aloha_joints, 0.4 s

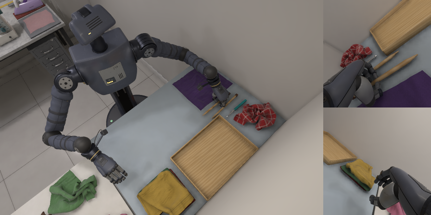R joints 32 44 -26 120 38 -57 23, 585 -176 922, 46 20 -86, 79 35 50, 35, tips 16 22 124, 21 72 125, 4 72 125, -12 72 121, -27 75 109. L joints -7 49 22 112 43 -76 15, 465 484 799, 3 1 -100, -98 -22 -4, 1, tips 18 -34 106, 19 -56 108, 6 -43 66, -10 -41 59, -22 -40 53. Torso joints 586. Base. Camera 844 -22 1835, -45 17 -88, 47 88 -8
[-0.116, 0.855, 0.379, 1.963, 0.757, -1.332, 0.269, 0.01, 0.018, -0.034, 0.106, 0.019, -0.056, 0.108, 0.006, -0.043, 0.066, -0.010, -0.041, 0.059, -0.022, -0.040, 0.053, 0.562, 0.769, -0.445, 2.097, 0.655, -0.994, 0.394, 0.36, 0.016, 0.022, 0.124, 0.021, 0.072, 0.125, 0.004, 0.072, 0.125, -0.012, 0.072, 0.121, -0.027, 0.075, 0.109, 0.586, 0.000, 0.000, 0.000]

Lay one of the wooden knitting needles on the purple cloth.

[-0.096, 0.881, 0.392, 1.979, 0.783, -1.372, 0.283, 0.00, 0.018, -0.039, 0.104, 0.019, -0.052, 0.106, 0.006, -0.044, 0.064, -0.010, -0.041, 0.058, -0.022, -0.041, 0.052, 0.562, 0.769, -0.445, 2.097, 0.656, -0.993, 0.394, 0.37, 0.015, 0.022, 0.124, 0.021, 0.072, 0.125, 0.004, 0.072, 0.125, -0.012, 0.072, 0.121, -0.028, 0.074, 0.110, 0.586, 0.000, 0.000, 0.000]
